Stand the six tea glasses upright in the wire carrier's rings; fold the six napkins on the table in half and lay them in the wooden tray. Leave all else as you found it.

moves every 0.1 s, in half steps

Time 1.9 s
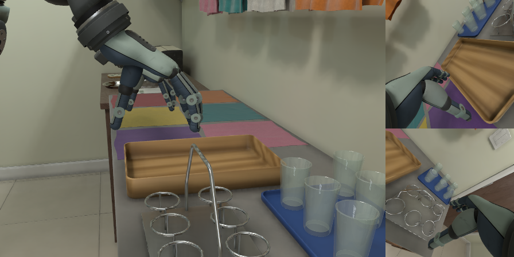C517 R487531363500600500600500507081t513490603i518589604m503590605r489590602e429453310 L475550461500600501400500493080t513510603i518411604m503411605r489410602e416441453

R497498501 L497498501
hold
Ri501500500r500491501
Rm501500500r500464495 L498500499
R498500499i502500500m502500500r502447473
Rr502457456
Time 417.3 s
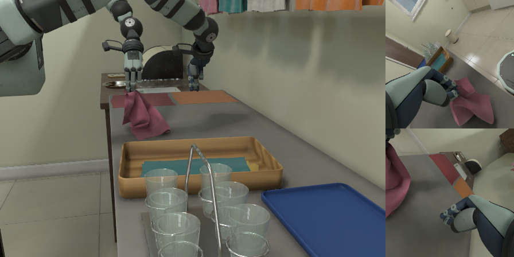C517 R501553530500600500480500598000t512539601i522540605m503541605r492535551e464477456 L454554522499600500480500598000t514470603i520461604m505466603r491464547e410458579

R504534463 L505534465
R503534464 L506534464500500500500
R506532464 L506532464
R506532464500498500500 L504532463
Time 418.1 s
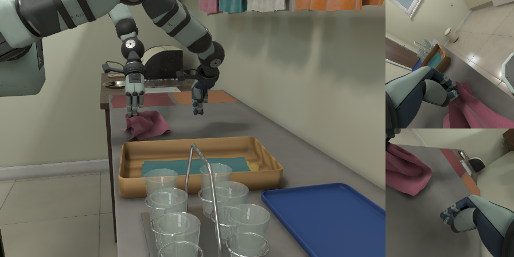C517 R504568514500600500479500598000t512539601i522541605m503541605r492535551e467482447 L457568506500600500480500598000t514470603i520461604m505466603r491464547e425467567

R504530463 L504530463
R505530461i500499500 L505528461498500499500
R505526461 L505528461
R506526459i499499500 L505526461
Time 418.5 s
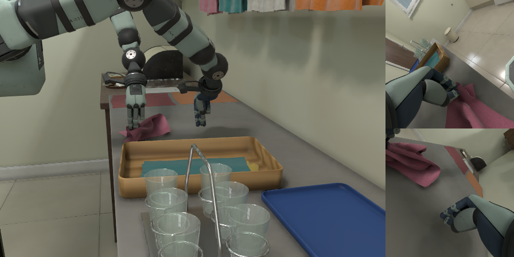C517 R505574507500600500479500598000t512539601i522541605m503541605r492535551e469485443 L458574499500600500480500598000t514470603i520461604m505466603r491464547e431473561

R506524459 L505524461
R506518464 L506518464
R504512470500500500500 L504512467
R502506478 L502508478
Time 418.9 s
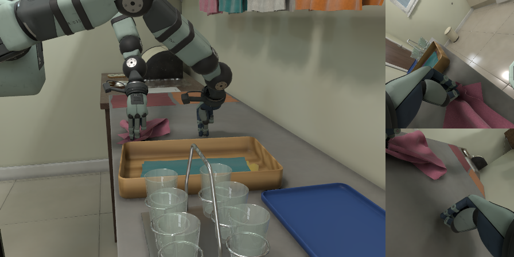C517 R507579498500600500479500598000t512539601i521541605m503541605r492535551e469488440 L460579490500600500480500598000t514470603i520461604m505466603r491464547e434478554

R500504484 L500504484
R498502492
L498500499
hold
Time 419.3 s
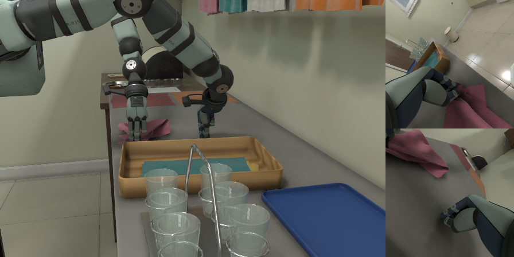C517 R508580495500600500479500598000t512539601i521541605m503541605r492535551e469488438 L461580488500600500480500598000t514470603i520461604m505466603r491464547e435479552

hold
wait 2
R498496503 L498498503
R497496505
hold
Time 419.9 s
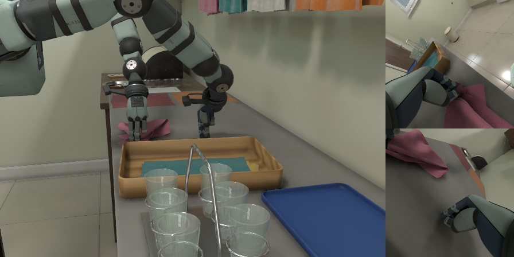C517 R508579496500600500479500598000t512539601i521541605m503541605r492535551e469488438 L461580488500600500480500598000t514470603i520461604m505466603r491464547e435479553

L496498502
Ri499499500
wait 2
R498500499t498498501i501500500 L500500500t502477490i495512494m499507495r500500501
R498500496t497491502i501506501m500508501r500500502 L501500498499498502500t500489496i499500499m500495500r500501504
R496500495t497483502i501512501m500516502r500499504 L499500497t499504501i500487501m501484502r500500505
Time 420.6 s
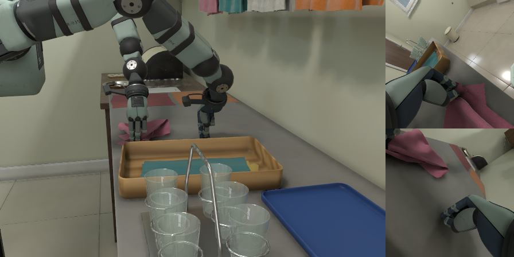C517 R508580495500600500479500598000t511538601i521542605m503543605r492535551e469488438 L461580488500600500479500598000t514469603i520460605m505465603r491464548e435479553

R497498493t497482502i500515502m500512501r500499504 L499500495500500500500t498510501i500483500m501481502r500502507
R500498493t500488501i500511500m501510500 L500498493t498513502i499484500m500482502
R500496493i499506499 L500496493t499508501i499491500m500489501
R500494493t502498501r500500501 L498494492i500497500
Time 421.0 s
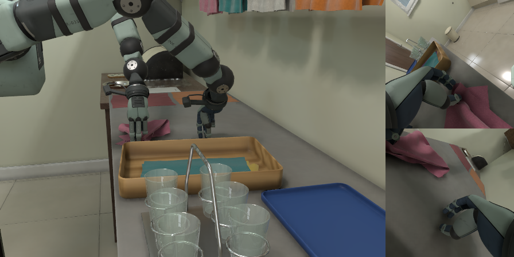C517 R508580494500600500479500598023t509521603i521556606m504557606r492534555e469488437 L461580486500600500479500598023t513479604i520442605m505444605r491466555e435479551

R498492492m501501500 L498492492
R498490492t502500501i499501500 L500490493t500499500
R500486493 L500488493t500499500
R500482493t501501500 L500484493
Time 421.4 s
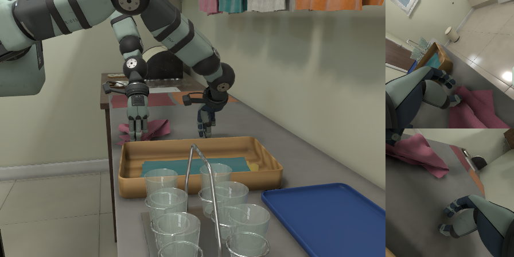C517 R508578492500600500479500598025t511520604i520557605m505558606r492534556e469486436 L462578484500600500479500598024t513479604i520442605m505442605r491466555e435478550

R499480495m500500499 L498480496
R497476501 L497476501
R496472507t501500501 L497474505e493488515
R493468515m501500500 L496470514
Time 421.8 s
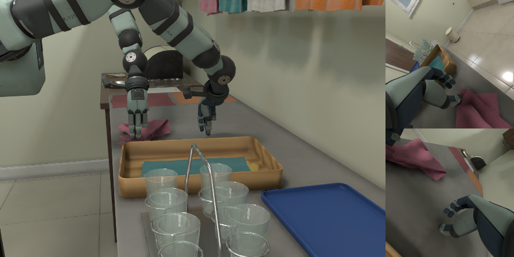C517 R508573492500600500479500598024t512521604i520557606m505558605r492534556e467483435 L462574484500600500479500598024t513479604i520442605m505442605r491466555e434475551

R494464522t501500500e498490503 L494466522
R493464531 L492464533
R491466534 L490466536
R492478525 L493478524
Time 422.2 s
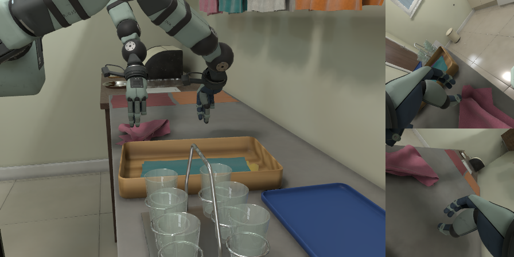C517 R507566497500600500479500598024t513521604i520557606m506558605r492534556e466480437 L461566490500600500479500598024t513479604i520442605m505442605r491466555e430469557

L497492510
hold
hold
R497498501
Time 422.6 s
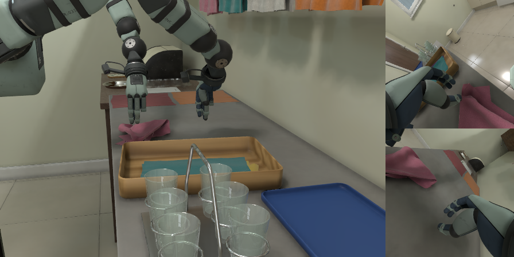C517 R507565498500600500479500598024t513521604i520557606m506558605r492534556e466479437 L461566491500600500479500598024t513479604i520442605m505442605r491466555e429468558

hold
L493498503t500497500i500503500m500504500
L491500506500498500500t500495500i500504500m500505500
L488500512500494500500i500504500m500505500
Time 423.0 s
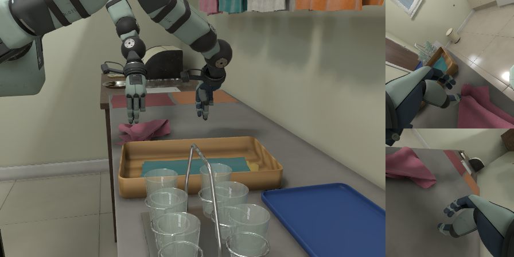C517 R507565499500600500479500598024t513521604i520557606m506558605r492534556e466479437 L460566491499600500479500598019t513477604i520444605m505445605r491466555e429468558

L483502516500490500500t500496500i500504500m500505500
L476502520501488498500t500496500i500504500m500504500
L473502526501486498500t500498499i500501500m500502499
L472502527500486500500t501488496i499505498m500506497r500500499
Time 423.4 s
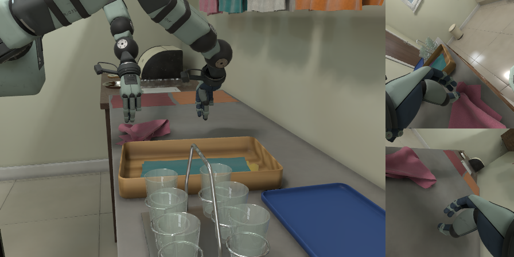C517 R507565499500600500479500598024t513521604i520557606m506558605r492534556e466479437 L456566495500600500470500595010t513472604i520449605m505450605r491466555e427466561

L469504528500486500500t500499500i500502500m500501500r500500501
L469506528500484500500t500493498i499504499m500503499r500500499
L472510527500484500500t501486494i499507497m499507497r500500498
L475518525500486500500t499504502i500499501m500498501r500500501
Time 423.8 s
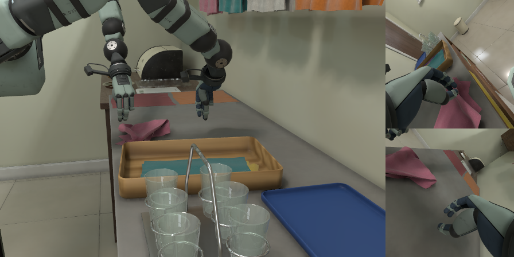C517 R507565499500600500479500598024t513521604i520557606m506558605r492534556e466479437 L449568501500600500460500591000t513463601i519454603m505454603r491466554e424465565

L483526520500488500500t500502501i500499501m500499501r500500501
L492532514500490500500t499509503i501497502m501495502
L497536510500492500500
L500534507m500498501
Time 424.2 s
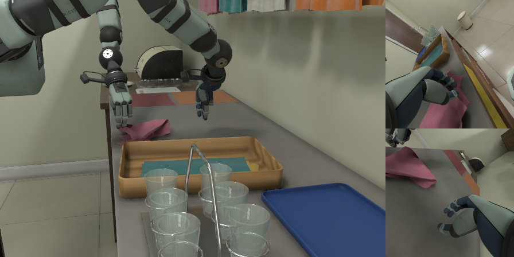C517 R507565499500600500479500598024t513521604i520557606m506558605r492534556e466479437 L447575504500600500453500588005t512469604i520451605m506451605r491466555e427469567

L501530505
L501524503
L500516500
L500510500
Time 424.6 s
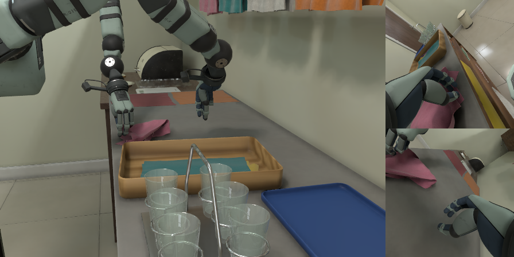C517 R507565499500600500479500598024t513521604i520557606m506558605r492534556e466479437 L448580505500600500452500588008t512471604i520450606m505450605r491466555e430474567

hold
L499500502
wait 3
L497502501
L497504501500498500500
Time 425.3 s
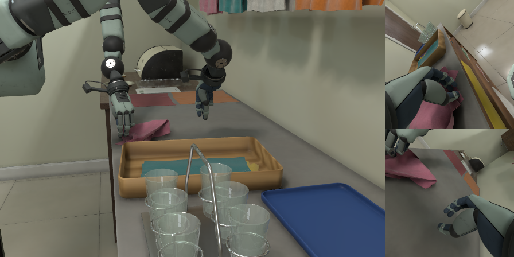C517 R507565499500600500479500598024t513521604i520557606m506558605r492534556e466479437 L448581505500600500452500588008t512471604i520450606m505450605r491466555e430475567

L497504501
L497504501
hold
L498502499
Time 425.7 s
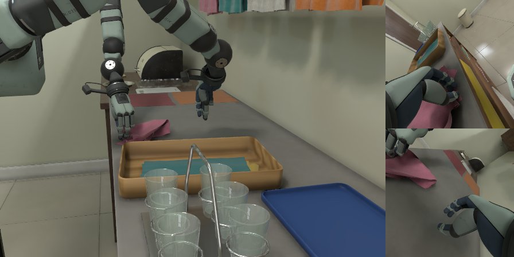C517 R507565499500600500479500598024t513521604i520557606m506558605r492534556e466479437 L448582505500600500452500588008t512471604i520450606m505451605r491466555e430476567

L497504501t501500500
L499506502
hold
L497504501
Lm500499500
hold
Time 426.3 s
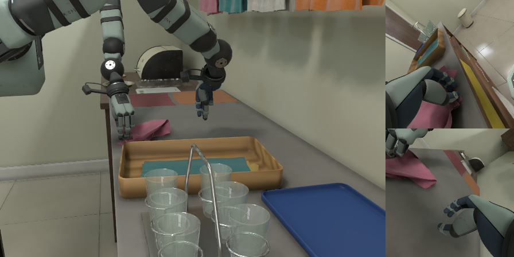C517 R507565499500600500479500598024t513521604i520557606m506558605r492534556e466479437 L448582505500600500452500588008t512471604i520450606m505451605r491466555e431476567

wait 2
L498504503
L498502508t501499501i499500500
L496502514500502500500
L494502522m500500501
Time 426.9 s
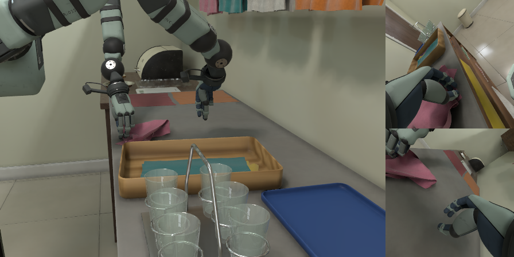C517 R507565499500600500479500598024t513521604i520557606m506558605r492534556e466479437 L448582506500600500452500588005t514468604i520450606m505450605r491466555e430476568

L494502529501502498500t500503501
L493502535t499505501
L492504540500502500500
L491504539t499504500m500501500
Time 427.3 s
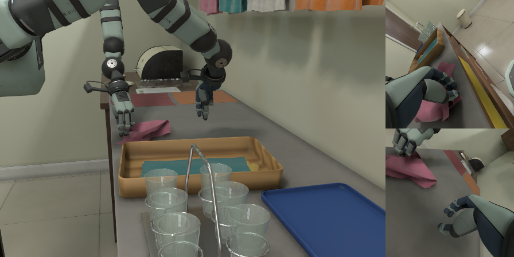C517 R507565499500600500479500598024t513521604i520557606m506558605r492534556e466479437 L447582512501600500453500588007t514469605i519450606m505449606r491466555e428476574

L492504540500502500500t499504500i501500500
L492504540502504501500t499504500
L491502541m500501499
L491502539500502500500m500502499
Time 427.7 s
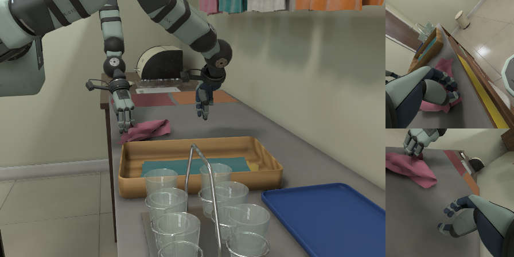C517 R507565499500600500479500598024t513521604i520557606m506558605r492534556e466479437 L446582520500600500455500589009t513472604i520450606m505450605r491466555e424475580

L491502539500502500500
L491502539m500501500
L493502538500504500500t499502501m500499500
L493502538
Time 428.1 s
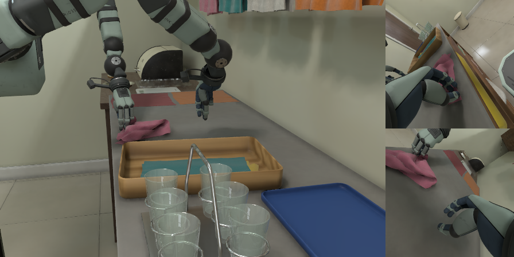C517 R507565499500600500479500598024t513521604i520557606m506558605r492534556e466479437 L444582528500600500457500590007t513471604i520450606m505451605r491466555e420475586

L493502538
L492502537500502500500
L492502537502504501500t499504501
L492502540t499505501
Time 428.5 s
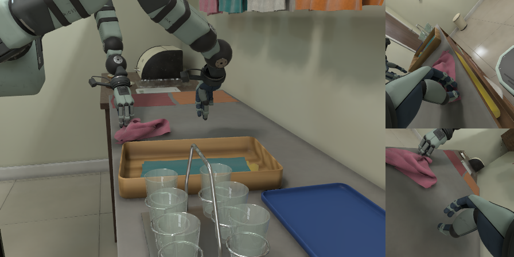C517 R507565499500600500479500598024t513521604i520557606m506558605r492534556e466479437 L443582536500600500459500591007t513470604i520450606m505450605r491466555e415474591

L492504540500502500500
L493502538500502500500
L492502540t499505501
L492504540501502498500
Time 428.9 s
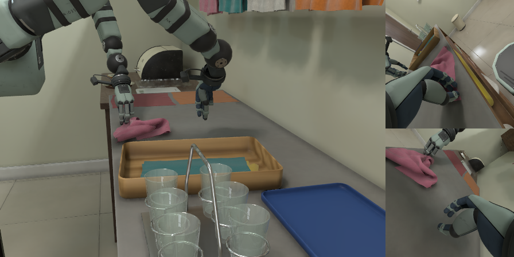C517 R507565499500600500479500598024t513521604i520557606m506558605r492534556e466479437 L441582543500600500460500592007t512470604i520450606m505450605r491466555e411474595

L492502537501504498500t500505501
L492502537
L494504536500502500500i499500499
L495502532
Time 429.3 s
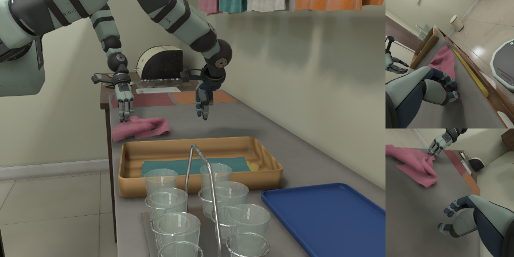C517 R507565499500600500479500598024t513521604i520557606m506558605r492534556e466479437 L440582551501600500462500593007t513470604i520450605m505450605r491466555e406474598

L494502525502502501500t499506502
L496502518t500503501
L495502511t500495499i500502500m500503499
L496504507500500500500t501490496i500505499m500505498r500500497
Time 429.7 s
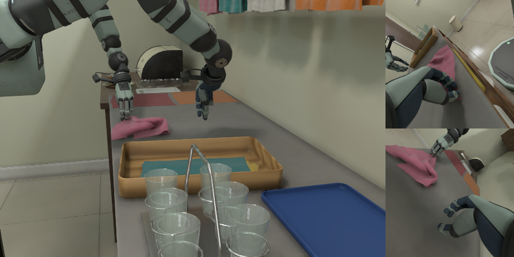C517 R507565499500600500479500598024t513521604i520557606m506558605r492534556e466479437 L439582554500600500463500593007t513470604i519450605m505450605r491466555e404473599

Lt501490496m500505498
Lt501494498
Lt500501500i499500500m500500501r500500498
Lt499509503i500496502m500496502r500500503
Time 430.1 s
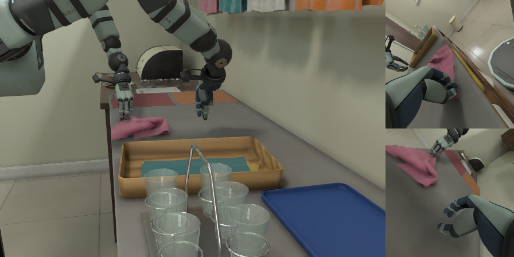C517 R507565499500600500479500598024t513521604i520557606m506558605r492534556e466479437 L439582555500600500463500593000t513464602i519454604m505454604r491466552e404473599

R494500499i500501500 L500498500t499512503i501491502m500493502
R486500501 L500498500t500513502i501486501m500488501
R473500502 L498496499t500514501i501484500m500486501
R463500503 L498494499t500513501i500487500m499488501
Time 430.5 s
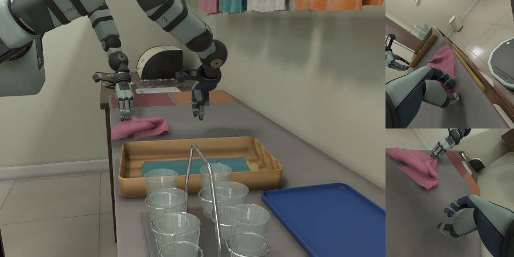C517 R503565499500600500479500598025t513521604i520558606m506558605r492534556e465478437 L439582555500600500463500593025t513478604i520440605m505441605r491466555e404473599

R453500504 L499490497t500507500i500497500m500497500
R442500507 L499488497t500501500i500504500m500502500
R435500507 L498486496t500498500
R432500508 L498488499m500502500
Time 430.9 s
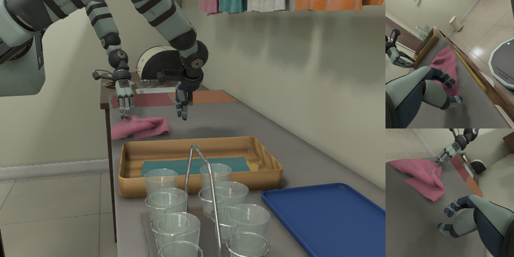C517 R491565501500600500479500598025t513521604i520558606m506558605r492534556e463473435 L439579555500600500463500593027t513481604i520441605m505441605r491466555e403471599

R432502508 L498488499
R434504509 L499490497t500499500
R434504509499502502500 L499492497
R434506509e497494498 L501494498500502500500
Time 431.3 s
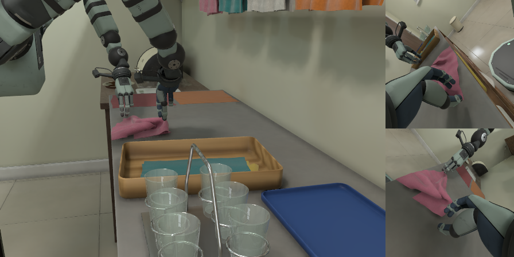C517 R476566503500600499480501598025t513521604i520558606m506558605r492534556e460469434 L440578554500600500463500593026t513480605i520441605m505441605r491466555e402470598

R435508510 L501496498
R435508510 L500498496
R435508510500502500500 L500498496500502500500
R434508509 L500498496
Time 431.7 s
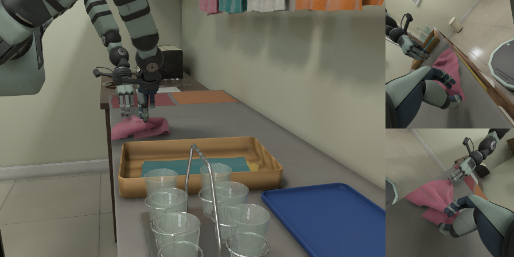C517 R464568505500600499481501598025t513521604i520558606m506558605r492534556e460467435 L440577554500600500464500593026t513480605i520441605m505441605r491466555e403469598

R434508509 L502498497
R435508510502502501500 L502498497500502500500
R438514509
R441522509500502500500 L500504496
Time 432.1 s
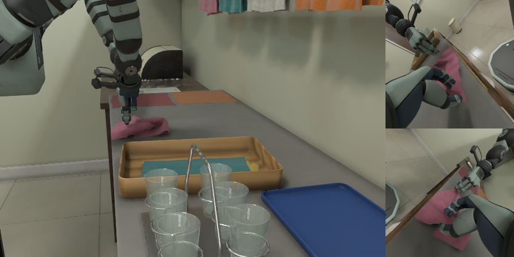C517 R449571507499600500483500598025t513521604i520558606m506558605r492534556e460467439 L441577553500600500465500594026t513480605i520441605m505441605r491466555e403469597

R451528508 L499508497500502500500
R471536506 L500512500
R487536502 L498514499
R496528500 L499512497
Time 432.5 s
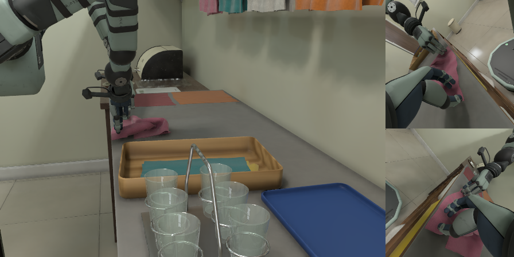C517 R444578508499600499483500599025t513521604i520558606m506558605r492534556e463472445 L441580553500600500466500594026t513480605i520441605m505441605r491466555e405471597

R497518498 L499506497
hold
hold
hold
hold
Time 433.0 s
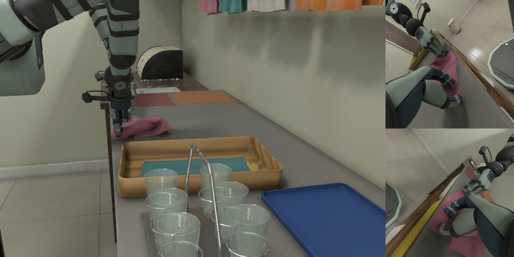C517 R444580508499600500483500599025t513521604i520558606m506558605r492534556e464474446 L441581553500600500466500594026t513480605i520441605m505441605r491466555e406472597

hold
R501500498 L499500497
R502500497 L500500496
hold
hold
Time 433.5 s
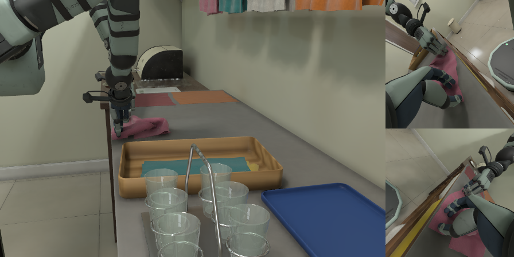C517 R444580508499600500483500599025t513521604i520558606m506558605r492534556e464475445 L441581553500600500466500594026t513480605i520441605m505441605r491466555e406472597

hold
hold
R498502499 L498502499
R498504499 L498504499
R498504499 L498504499
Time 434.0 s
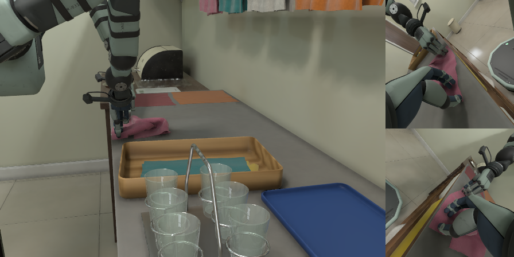C517 R444581508499600500483500599025t513521604i520558606m506558605r492534556e464475445 L441582553500600500466500594026t513480605i520441605m505441605r491466555e407473597

R498504499 L498504499
R498504499 L498504499
R499504497 L498504499
R499506497 L498506499
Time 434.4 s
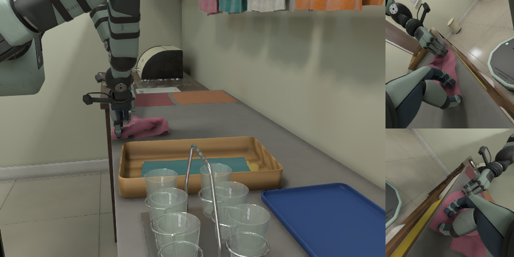C517 R444581508499600500483500599025t513521604i520558605m506558605r492534556e465476446 L441582553500600500466500594026t513480604i520442605m505442605r491466555e407473597

L498504499
R499504497
Rm499501500
hold
Ri500501500 Lt499499500
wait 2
R498504499t500503500i500497500m501497500 L499504497t500496500i500503500m500504500
R497504501t500504500i500496500m501496500 L500504496t500495500i500504500m500505500
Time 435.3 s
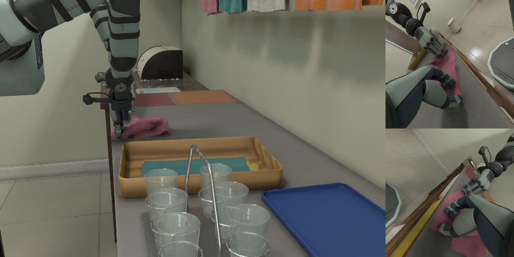C517 R444581508499600500483500599023t512521604i520557605m505557605r492534556e465476446 L441582553500600500466500594024t513480605i520443605m505443605r491466555e407473597

R498504503m500496500 L500504493i500504500m500505500
R498504503t500505500i500496500m500496500 L501504491498500499500t500499500i500505500m500505500
R498504503t500505500i500496500m500496500 L501504491i500505500m500504500
R498504503i500496500m500496500 L501502491t500491498i499502499m500502499
